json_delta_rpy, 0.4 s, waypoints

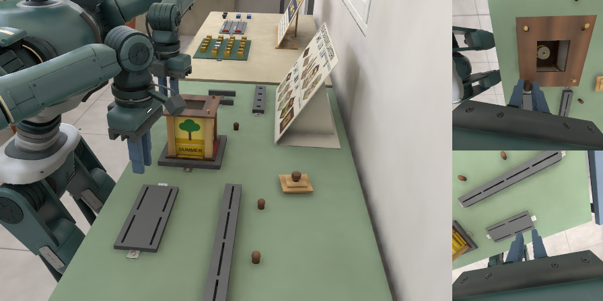R 346 -335 214, 0 0 -100, -18 -98 0, 18. L 313 21 181, 0 1 -100, 97 -25 0, 17. Base. Camera 564 -963 621, -9 86 -51, 99 11 1

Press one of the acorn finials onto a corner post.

{"right": {"position": {"x": -0.2, "y": 0.1, "z": 0.1}}, "left": {"position": {"x": -0.2, "y": 0.2, "z": -8.6}, "rotation": {"roll": -0.1, "pitch": 0.0, "yaw": 0.0}, "grip": 0.00}}
